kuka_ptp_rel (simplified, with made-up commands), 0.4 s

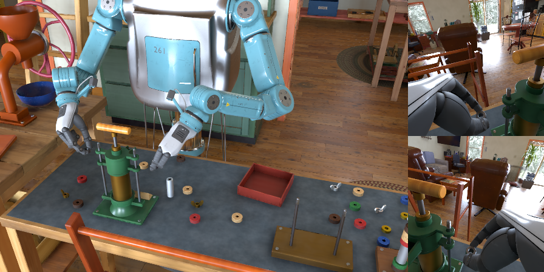R joints 27 22 -21 109 32 -72 45, 523 -118 190, 3 53 -85, 100 -7 0, 5, tips 15 32 124, 16 60 125, 7 45 63. L joints 35 28 -33 106 34 -66 55, 535 105 189, 4 -53 -85, -100 -7 0, 6, tips 15 -32 124, 16 -59 126, 7 -45 63. Torso joints 347. Base. Camera 1319 493 788, -82 -26 -51, -30 95 0

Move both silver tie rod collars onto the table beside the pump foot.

R: PTP_REL {A1 -10.48, A2 -2.44, A3 -0.21, A4 -5.88, A5 -10.52, A6 13.37, A7 2.26}
R: GRIP(0.0)
L: PTP_REL {A1 -7.60, A2 -1.68, A3 -1.38, A4 -9.39, A5 -8.34, A6 13.32, A7 1.99}
L: GRIP(0.0)
